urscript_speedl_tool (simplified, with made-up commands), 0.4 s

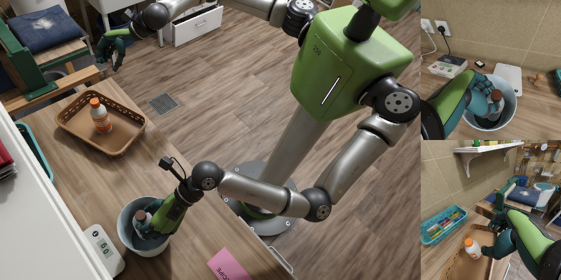R -273 649 705, -33 78 -53, -85 0 53, 49, tips 15 15 125, 21 78 126, 4 79 126, -12 79 122, -27 81 110. L -106 756 233, -59 79 17, 27 0 96, 28, tips 17 -23 124, 21 -67 126, 4 -66 125, -12 -60 122, -28 -62 109. Camera 913, 8 83 55, 100 -10 0

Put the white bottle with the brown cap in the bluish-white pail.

right: speedl(in_tool([-0.001, 0.000, -0.001, 0.00, 0.00, 0.00]), a=5)
right: rq_move(125)
right: set_thumb([0.000, 0.000, 0.000])
right: set_index([0.000, 0.000, 0.000])
right: set_middle([0.000, 0.000, 0.000])
right: set_ring([0.000, 0.000, 0.000])
right: set_little([0.000, 0.000, 0.000])
left: speedl(in_tool([0.005, 0.001, -0.024, 0.00, 0.00, 0.00]), a=5)
left: rq_move(118)
left: set_thumb([-0.004, 0.025, 0.000])
left: set_index([0.000, -0.027, 0.000])
left: set_middle([0.000, -0.026, 0.000])
left: set_ring([0.000, -0.042, 0.000])
left: set_little([0.002, -0.047, 0.000])
